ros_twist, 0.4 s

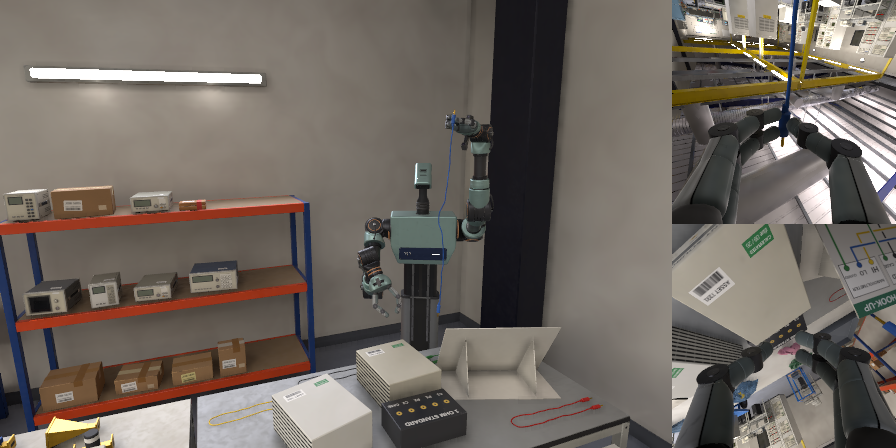R 621 -139 306, 44 41 -80, -15 91 38, 24, tips 0 -21 145, 12 20 146, -12 20 146. L 617 75 1012, 83 -52 18, 54 84 -5, 5, tips 0 11 144, 12 -11 146, -12 -11 146. Base. Camera 2079 -95 939, -97 -17 -19, -16 99 -2

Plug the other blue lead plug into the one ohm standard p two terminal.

right_twist: {linear: {x: -0.010, y: -0.003, z: -0.018}, angular: {x: -0.03, y: 0.03, z: 0.00}}
right_gripper: {position: 0.024}
right_thumb: {thumb_x: 0.000, thumb_y: 0.000, thumb_z: 0.000}
right_index: {index_x: 0.000, index_y: 0.000, index_z: 0.000}
right_middle: {middle_x: 0.000, middle_y: 0.000, middle_z: 0.000}
left_twist: {linear: {x: 0.065, y: -0.188, z: -0.091}, angular: {x: -0.13, y: -0.21, z: -0.50}}
left_gripper: {position: 0.000}
left_thumb: {thumb_x: 0.000, thumb_y: 0.000, thumb_z: 0.000}
left_index: {index_x: 0.000, index_y: 0.000, index_z: 0.000}
left_middle: {middle_x: 0.000, middle_y: 0.000, middle_z: 0.000}
cmd_vel: {linear: {x: 0.000, y: 0.000}, angular: {z: 0.000}}
